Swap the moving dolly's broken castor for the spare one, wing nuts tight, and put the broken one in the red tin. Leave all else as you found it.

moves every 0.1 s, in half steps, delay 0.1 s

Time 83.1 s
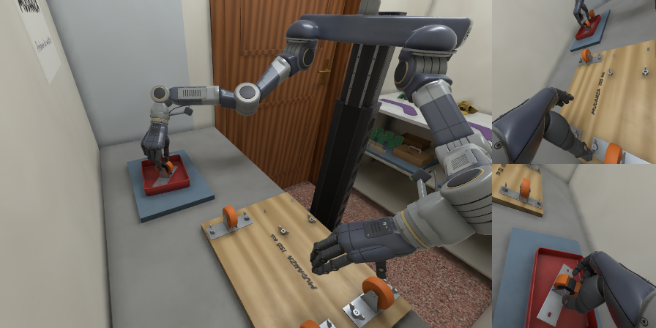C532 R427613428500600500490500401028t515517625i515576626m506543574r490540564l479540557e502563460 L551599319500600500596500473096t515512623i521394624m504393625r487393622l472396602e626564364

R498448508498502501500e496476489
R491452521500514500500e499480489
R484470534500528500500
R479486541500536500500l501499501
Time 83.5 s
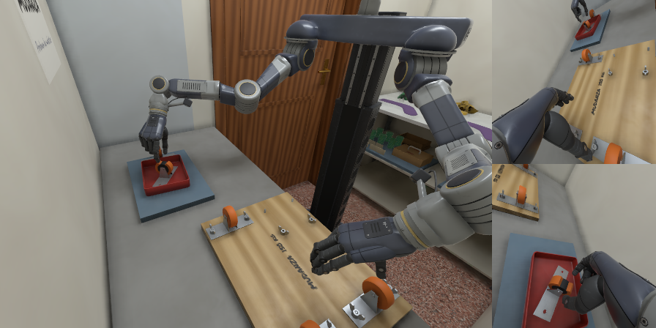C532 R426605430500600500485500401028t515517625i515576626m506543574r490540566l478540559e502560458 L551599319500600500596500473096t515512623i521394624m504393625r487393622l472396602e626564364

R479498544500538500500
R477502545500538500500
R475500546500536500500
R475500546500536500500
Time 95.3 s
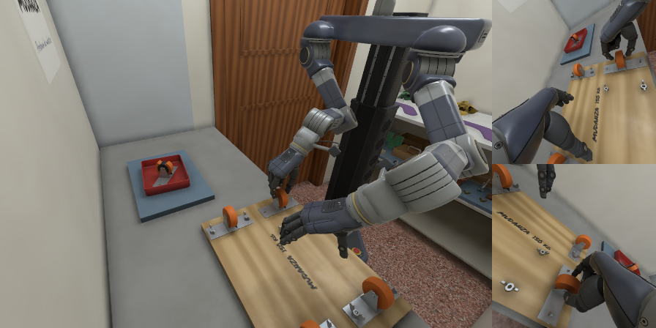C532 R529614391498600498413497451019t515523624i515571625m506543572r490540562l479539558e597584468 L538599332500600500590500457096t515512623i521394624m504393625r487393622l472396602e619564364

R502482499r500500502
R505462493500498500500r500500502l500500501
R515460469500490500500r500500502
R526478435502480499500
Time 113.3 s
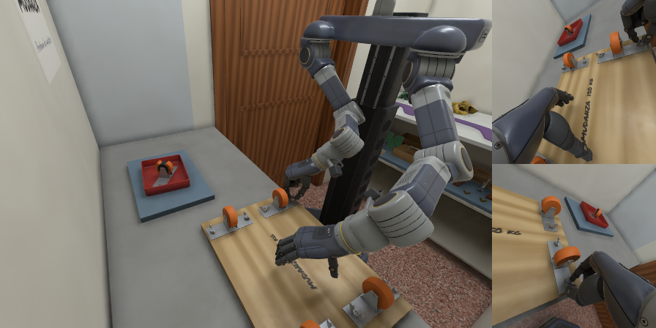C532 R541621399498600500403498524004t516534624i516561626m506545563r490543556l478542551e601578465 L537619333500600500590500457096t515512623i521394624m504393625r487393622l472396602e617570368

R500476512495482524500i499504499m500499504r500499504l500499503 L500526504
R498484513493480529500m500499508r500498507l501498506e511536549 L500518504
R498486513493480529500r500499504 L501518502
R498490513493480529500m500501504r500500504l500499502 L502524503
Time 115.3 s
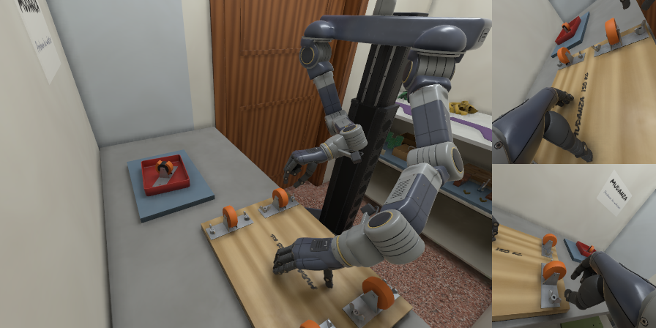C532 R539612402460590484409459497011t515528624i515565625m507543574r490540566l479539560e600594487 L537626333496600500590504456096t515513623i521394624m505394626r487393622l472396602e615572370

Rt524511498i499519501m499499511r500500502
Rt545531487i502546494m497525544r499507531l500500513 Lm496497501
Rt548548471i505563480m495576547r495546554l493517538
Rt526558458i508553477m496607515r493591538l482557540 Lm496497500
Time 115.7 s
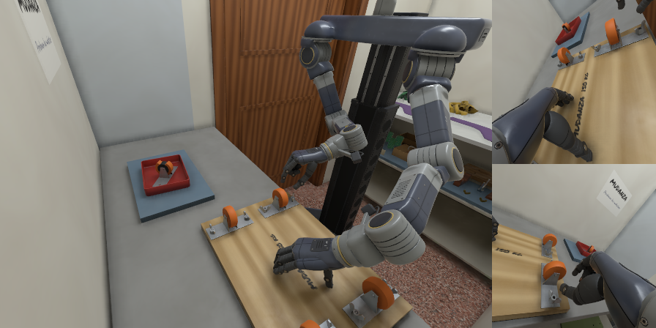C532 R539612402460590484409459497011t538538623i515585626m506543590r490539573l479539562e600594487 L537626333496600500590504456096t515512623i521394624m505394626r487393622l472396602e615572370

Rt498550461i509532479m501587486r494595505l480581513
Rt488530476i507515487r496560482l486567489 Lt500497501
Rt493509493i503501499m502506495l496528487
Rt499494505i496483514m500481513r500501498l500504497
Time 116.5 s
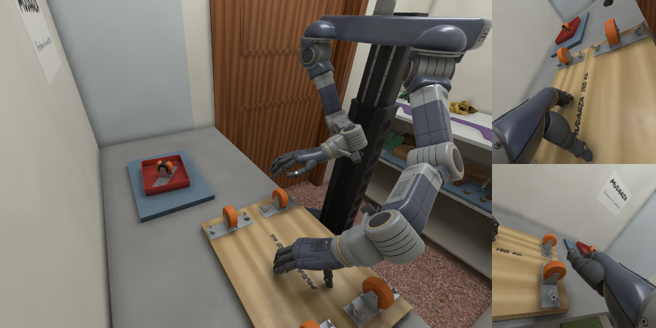C532 R539612402460590484409459497000t553584588i517596627m503586623r484599620l463598601e600594487 L537626333496600500590503456096t515512623i521394624m504394625r487393622l472396602e615572370

Rt478474492i501482497r503481460l511476461
Rt490489495l504497483
Rt497496498m500500495r500499494l501500494 Lm496496500
R496510500t498497499i500498499l500500497
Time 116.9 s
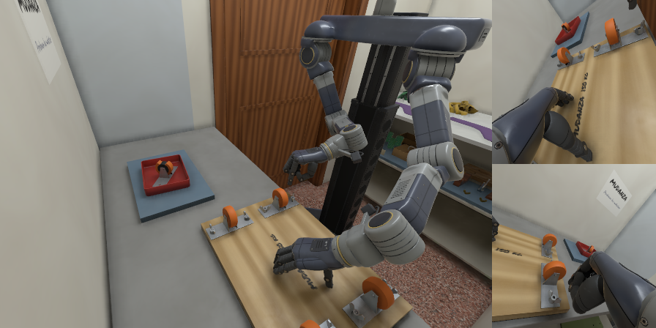C532 R539612402460590484409459497000t523547582i517550625m506543578r490540568l478539563e600594487 L537626333496600500590503456096t515512623i521394624m504394625r487393622l472396602e615572370

R496526497i500499500
R496542497i500499500
R497548499i500498500
R497544499i500499500
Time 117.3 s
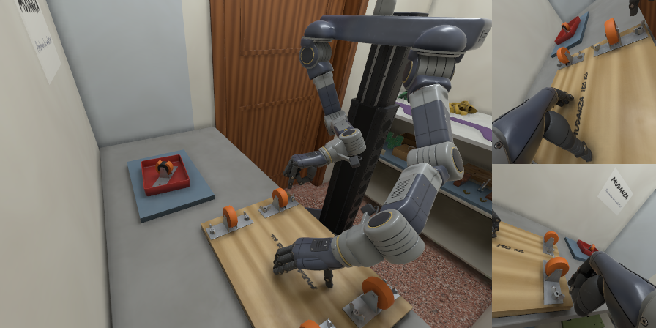C532 R539617402460590484409459497000t522544581i517549625m506544574r490540566l478539560e599595488 L537627333497600500590503456096t515512623i521394624m504394625r487393622l472396602e615572370

R496532497
R503520501502500499500
R515508506 Lm497496501
R526502506e492508511
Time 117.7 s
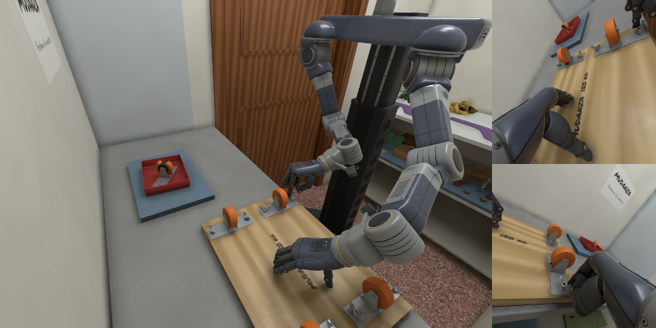C532 R540624402460590484409459497000t521544581i517548624m506544574r490540566l478539560e598596489 L537627333497600500590503456096t515512623i521394624m504394625r487393622l472396602e615572370

R530502500e490506506
R524502486
R515502473i500498499
R501500465 Lt501497501
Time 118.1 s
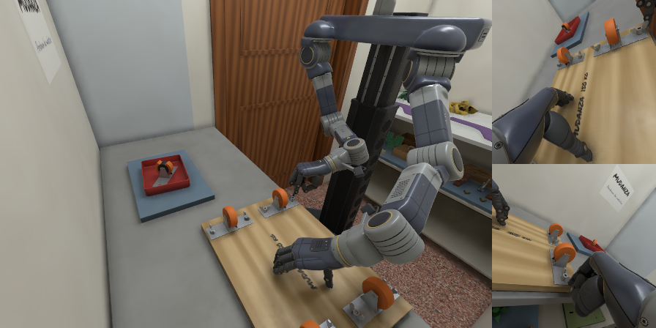C532 R546624402460590484409459497000t521544581i517549625m506544574r490540566l478539560e597596488 L537627333497600500590503456096t515512623i521394624m504394625r487393622l472396602e615572370

R484500463
R471500468
R462502480i499504501
R461502496i499505502
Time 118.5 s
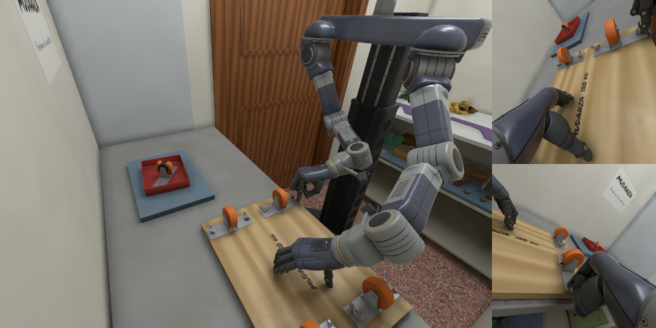C532 R543624395460590484409459497000t521543581i518544623m506544574r490540566l478539560e596593482 L537627333497600500590503456096t515512623i521394624m504393625r487393622l472396602e615572370

R467502511i499506502
R477502524
R492504534500500500500
R507504537
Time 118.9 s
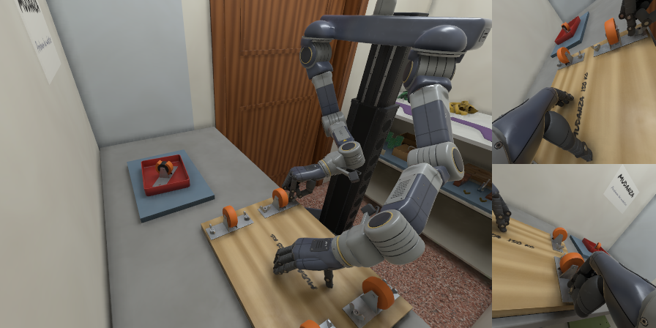C532 R538624397460590484409459496000t521543581i518545624m506544574r490540566l478539560e595596486 L537627333497600500590503456096t515512623i521394624m504393625r487393622l472396602e615572370

R521504534i499504501 Lm496496501
R529504523i499503501
R533502507i500502501 Lt500497501
R528502489e517492493
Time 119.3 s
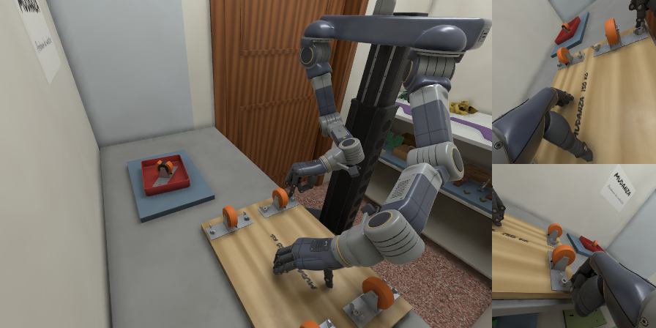C532 R543624403460590484409459497000t521544581i517550625m506544574r490540566l478539560e595598491 L537626333496600500590503456096t515512623i521394624m504394625r487393622l472396602e615572370

R518502474i500498499
R504502466
R486502462i500497499
R474500466
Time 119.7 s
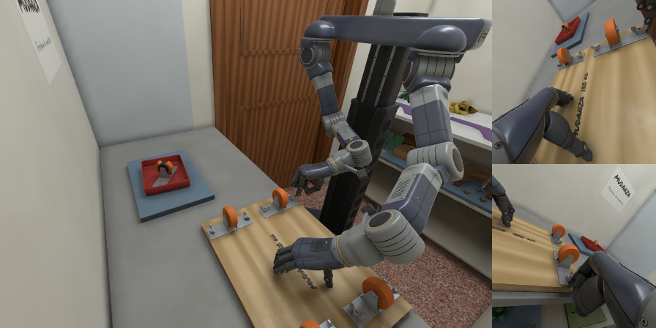C532 R546624399460590484409459497000t521544581i517549625m506544574r490540566l478539560e597595487 L537626333496600500590503456096t515512623i521394624m504394625r487393622l472396602e615572370

R465502478i500502501
R460502495
R465502510
R474504523i499505501
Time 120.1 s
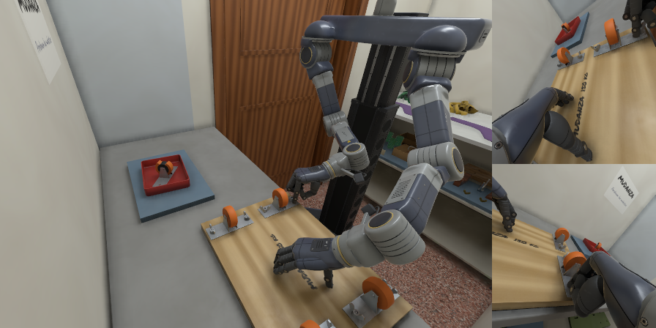C532 R541624394460590484409459496000t521544581i518544623m506544574r490540566l478539560e596594482 L537626333496600500590503456096t515512623i521394624m504393625r487393622l472396602e615572370

R491504533i499506502
R503504535
R515504531i499504501
R520502519i499502500
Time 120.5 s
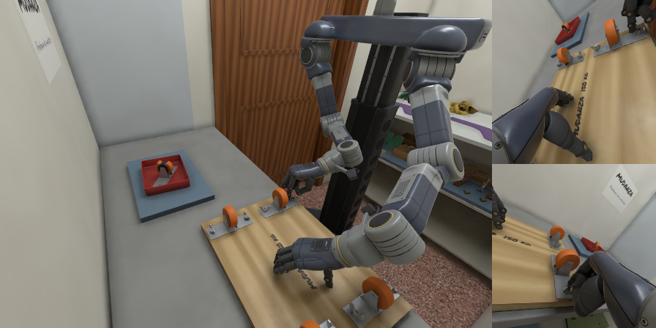C532 R539624400460590484409459496000t521544581i517550625m506544574r490540566l478539560e595597487 L537626333496600500590503456096t515512623i521394624m504394625r487393622l472396602e615572370

R518502508i500498499
R513502502 Lm497495500
hold
Ri500495499 Lt500498501
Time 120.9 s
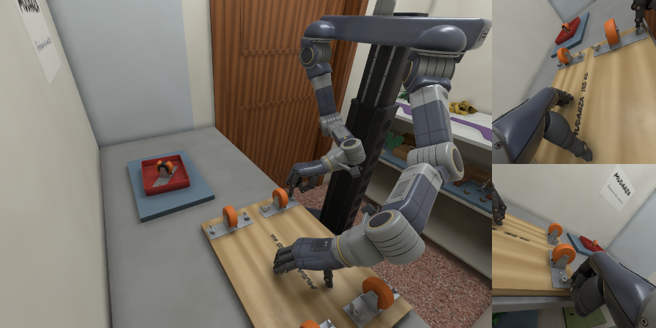C532 R542624403460590484409459497000t521544581i516554626m506544574r490540566l478539560e595598490 L537626333496600500590503456096t515512623i521394624m504394626r487393622l472396602e615572370

Ri501494499
hold
Ri501493498
Ri500496499
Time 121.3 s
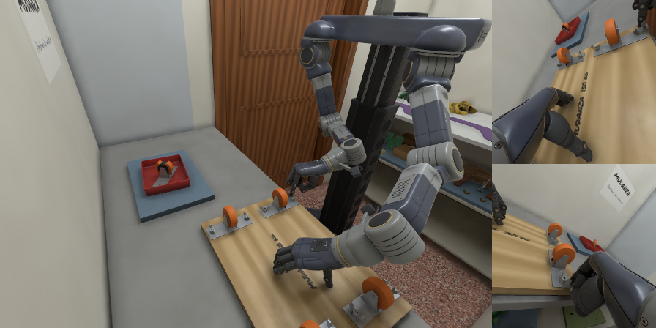C532 R543624403460590484409459497000t521544581i517552626m506544574r490540566l478539560e595598490 L537627333496600500590503456096t515512623i521394624m504394625r487393622l472396602e615572370

Ri500496499
Ri501495498
Ri501495498
R501502497i501495498e509496500
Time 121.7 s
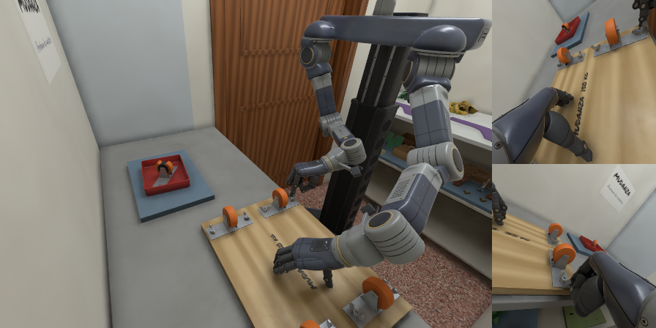C532 R543624403460590484409459497000t521544581i517550625m506544574r490540566l478539560e595598490 L537627333496600500590503456096t515512623i521394624m504394625r487393622l472396602e615572370

R508502498i501495498
R513502495i501494498 Lt500499500
R514500483
R508500473 Lt500500499
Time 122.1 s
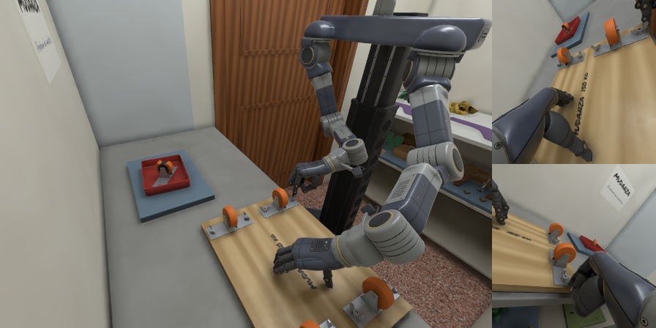C532 R545624402460590484409459497000t521544581i517547624m506544574r490540566l478539560e597597489 L537627333496600500590503456096t515512623i521394624m504394625r487393622l472396602e615572370

R495500466i501496498 Lt500501499
R482502467i500498499 Lt500502499m496494500
R471502473i500499500 Lt500504499
R463502484i499502501 Lt500506498
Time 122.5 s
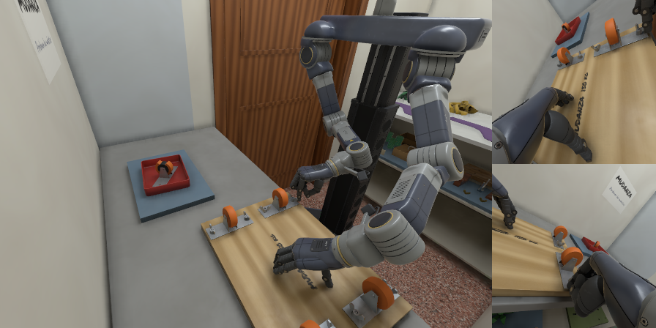C532 R544624396460590484409459497000t521544581i519541621m506544574r490540566l478539560e597594483 L537627333496600500590504456096t515512622i521394624m504394625r487393622l472396602e615572370

R462502498i499504502
R470502512i499504501
R480502525500500500500i499505502 Lt500504498
R492504534i499506502 Lt500502499
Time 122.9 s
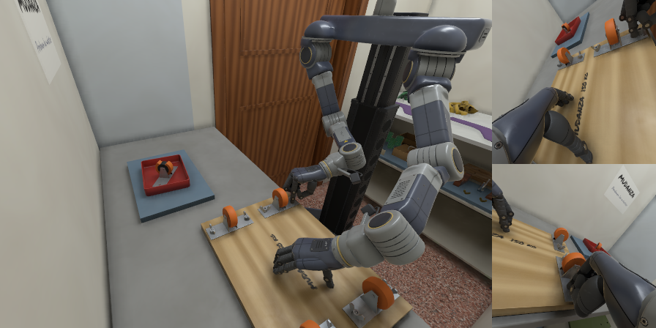C532 R539624395460590484409459496000t521544581i518541622m506544574r490540566l478539560e595594483 L537627333496600500590504456096t515515622i521394624m504394625r487393622l472396602e615572370

R504504537i498507503
R518504533i499505502
R529502523i499502501 Lt500501499
R532502508i500500499e513500511
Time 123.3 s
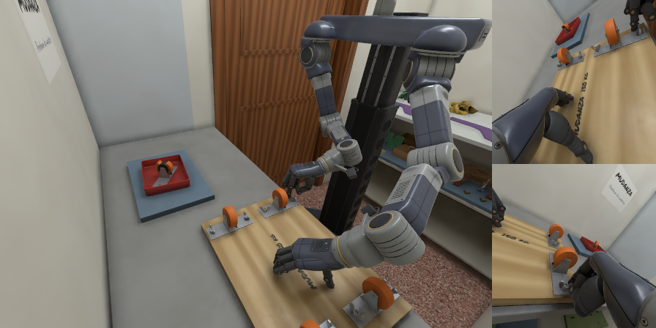C532 R540624402460590484409459496000t521544581i517551625m506544574r490540566l478539560e594598489 L537627333496600501590504456096t515515621i521394624m504394625r487393622l472396602e615572370

R527502492
R518502479i500497499 Lm497493500
R506502469i500499499
R492500465
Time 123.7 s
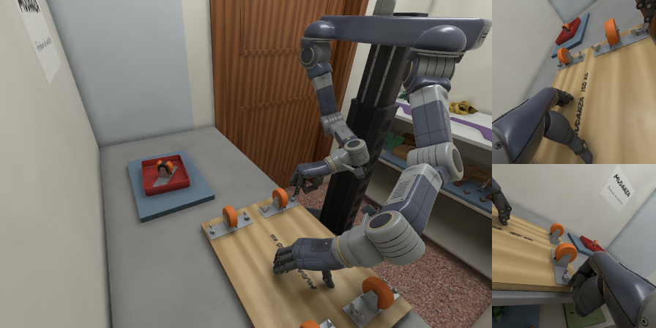C532 R545624401459590484409458496000t521544581i517549625m506544574r490540566l478539560e597597489 L537627333496600501590504456096t515515621i521394624m504394625r487393622l472396602e615573370

R479500466
R470502471i499502500 Lm497493501
R463502486
R463502503i499506502
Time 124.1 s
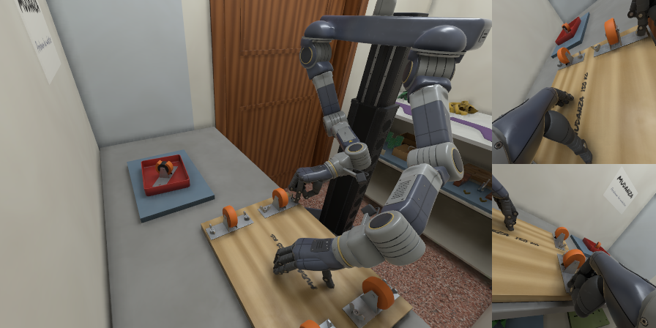C532 R543624395460590484409459496000t521543580i518544623m506544574r490540566l478539560e596594482 L537627333496600501590504456096t515514621i521394624m504394625r487393622l472396602e615573370

R470502517
R481504527i498507502
R494504531i499505501
R504502528i499505501
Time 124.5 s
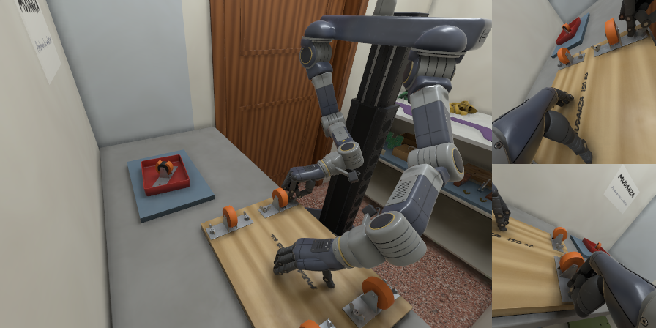C532 R538624397460590483409459496000t521544581i518546624m506544574r490540566l478539560e595596484 L537627333495600501590505456096t515514621i521394624m504393626r487393622l472396602e616573370

R507502521i499505501
R509504516i499506501 Lm496493500
R510504513e507502512
R512504509i499504501
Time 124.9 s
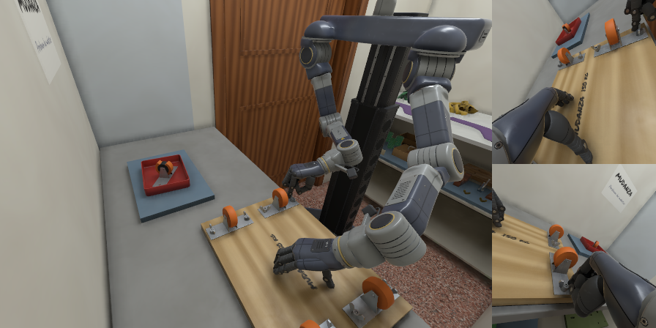C532 R540624402460590484409459496000t521544581i517550625m506544574r490540566l478539560e595598489 L537627333495600501590505456096t515515621i521394624m504394626r487393622l472396602e616573370

R514504504
R516504500i500499500 Lm496493499
R518504499i500498499
R520504498i501493498
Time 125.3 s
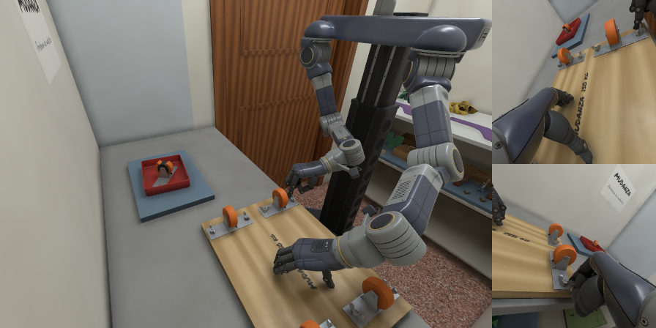C532 R542625402459590484409458497000t521544581i516558627m506544574r490540566l478539560e596597490 L537627333495600501590505456096t515515621i521394624m504394625r487393622l472396602e616573370

R520502498i501489497
R521504497i502487497 Lm495492500
R526504497i502486496
R525504495i503482495
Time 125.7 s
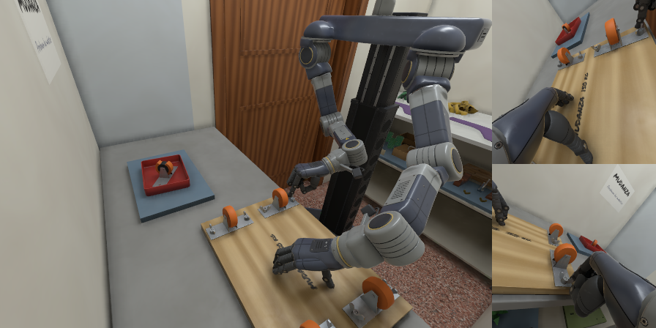C532 R544625402459590484409458497000t521544581i515563628m506544574r490540566l478539560e596597489 L537627333496600501590504456096t515516620i521394624m504395625r487393622l472396602e615573370

R519502497i504477494
Ri504473493
Ri504471492 Lt499500500m495491501
Ri505470491
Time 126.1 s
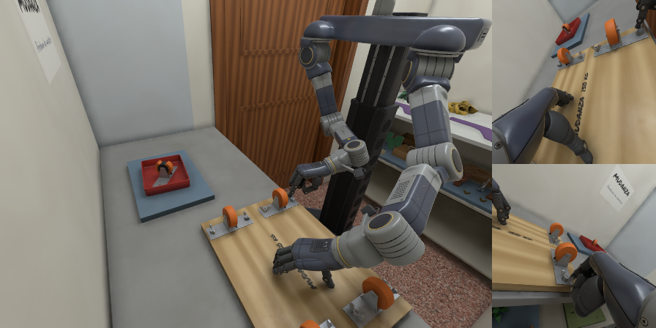C532 R545625402459590484409458497000t521544581i515564628m506544574r490540566l478539560e596597489 L537627333496600501590504456096t515516620i521394624m504395625r487393622l472396602e616573370

Ri505470490
Ri506469490 Lm495490500
Ri506468489
Ri506468488 Lm495490499
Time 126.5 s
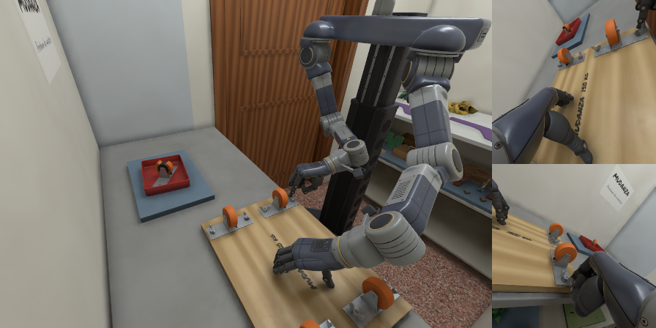C532 R544625402459590484409458498000t521544581i515560628m506544574r490540566l478539560e596597489 L537627333495600501590505456096t515515621i521394624m504395626r487393622l472396602e616573370

hold
R525504495i506469488 Lm495489499
R528504496i506469487
R530504497
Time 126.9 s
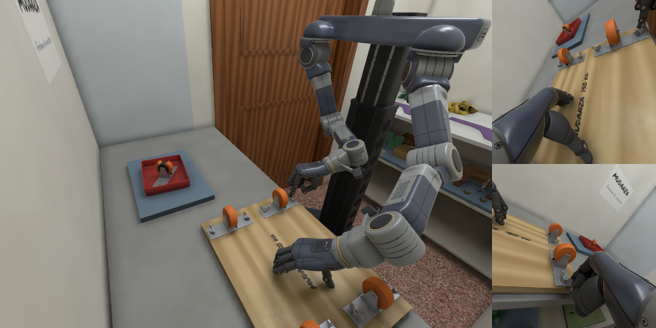C532 R544624402459590484409458498000t521544581i515558627m506544574r490540566l478539560e596597489 L537627333495600501590505456096t515516621i521394624m504395625r487393622l472396602e616573370

R530504497i506468487
Lm494488499
Ri502489495
Ri500502501
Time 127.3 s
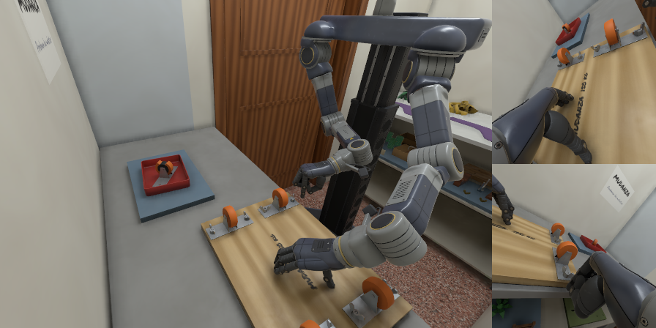C532 R549625402460590484409459496000t521542581i519538621m506544574r490540566l478539560e597597490 L538627333495600501590505456096t514514621i521394624m503392626r487393622l472396602e616573370

Ri499505502 Lm496491499
Ri499504502 Lt501503499m496492499
R493502499
R493504499i500502501
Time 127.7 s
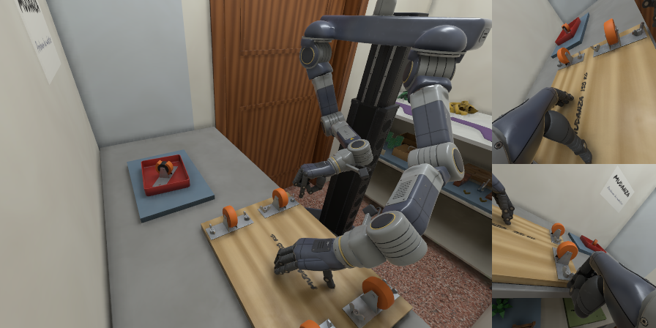C532 R548625402460590484409459496000t521543581i518544623m506544574r490540566l478539560e597597490 L538627333495600501590504456096t514514621i521394624m503392626r487393622l472396602e616573370

Ri499504501 Lm496492498
R496502500 Lt501501499
hold
Ri500502501 Lt501501500
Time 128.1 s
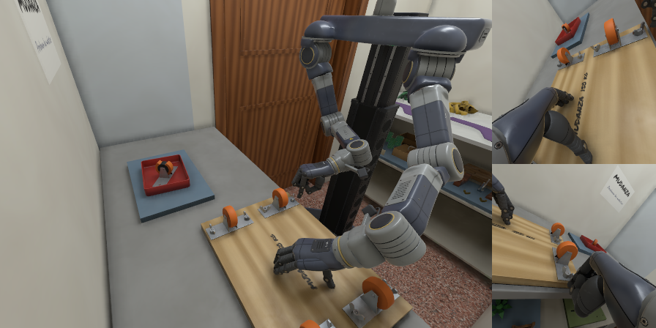C532 R548625402460590484409459496000t521544581i518545624m506544574r490540566l478539560e597597490 L537627333496600501590504456096t515515621i521394624m504393624r487393622l472396602e616573370

R485500502i500502501 Lt501501500
R463500503 Lm497492500
R452494504
R456484508i499503501
